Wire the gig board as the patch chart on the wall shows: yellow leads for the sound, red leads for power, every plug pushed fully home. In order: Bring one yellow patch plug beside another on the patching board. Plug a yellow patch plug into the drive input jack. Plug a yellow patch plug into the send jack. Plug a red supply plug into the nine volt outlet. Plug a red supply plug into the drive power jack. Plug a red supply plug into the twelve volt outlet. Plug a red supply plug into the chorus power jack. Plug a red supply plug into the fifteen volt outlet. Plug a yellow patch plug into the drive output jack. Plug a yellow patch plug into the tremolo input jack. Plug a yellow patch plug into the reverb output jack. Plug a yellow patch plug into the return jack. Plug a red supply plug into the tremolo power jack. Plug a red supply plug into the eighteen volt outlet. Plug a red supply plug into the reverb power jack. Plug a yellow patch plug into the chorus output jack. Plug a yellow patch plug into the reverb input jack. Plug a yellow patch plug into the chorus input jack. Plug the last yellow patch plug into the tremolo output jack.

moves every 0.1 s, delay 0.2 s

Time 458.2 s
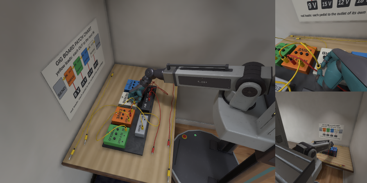C546 R491706427499577436406521526000t518536606i520555601m507532570r492529564l483531556e539655443

hold
R500500500
hold
hold
hold
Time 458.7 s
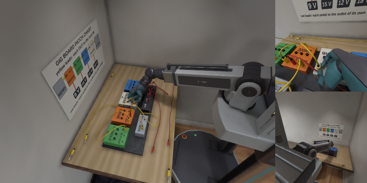C546 R491705427499577436406521526000t518537607i519556602m507532570r492529564l483531556e539655443

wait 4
Rt503521484i504485490
Rt503519486i503487492m500501502r499500501l500500502
Rt501508492i501497498m500502506r499501505l501499505
Rt500496497i499509502m499503514r499500508l500501509
Rt499492498i498512503m500502509r499502511l500501509
R499500501t500491500i498513504m500501505l499501507
Rt500492502i498506502m500501503r500502505
Rt500497500i499502501l500501502
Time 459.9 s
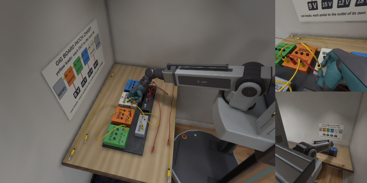C546 R491705427499577436406521526005t517530604i518566605m507535581r491530575l482531566e539655443

Ri500499500m500501503l500501504
Rm500501503r500500501
Rm500501503l500500502
Rl500500501
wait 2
